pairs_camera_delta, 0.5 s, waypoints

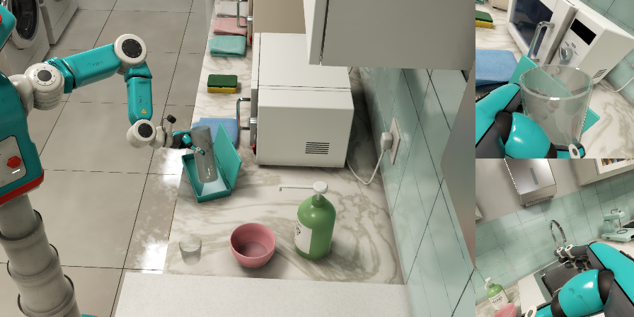R -430 74 883, 82 -21 53, 57 41 -71, 63, tips 10 -8 81, 14 69 82, 3 70 83, -8 70 80, -19 69 68. L -77 -27 1341, 87 49 -11, -32 38 -87, 41, tips 8 -4 81, 11 -53 82, 3 -55 83, -9 -55 80, -19 -53 72. Camera 1004, 0 -75 -66

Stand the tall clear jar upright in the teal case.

R: position x=+0 y=+0 z=+0 rotation rx=+0.0 ry=+0.1 rz=+0.0 | L: position x=-13 y=-36 z=+46 rotation rx=+17.5 ry=-13.2 rz=-0.9 grip=-15 thumb thumb_x=+8 thumb_y=-51 thumb_z=-31 index index_x=+2 index_y=+26 index_z=-8 middle middle_x=+0 middle_y=+15 middle_z=-4 ring ring_x=+2 ring_y=+8 ring_z=-1 little little_x=+2 little_y=+2 little_z=+0
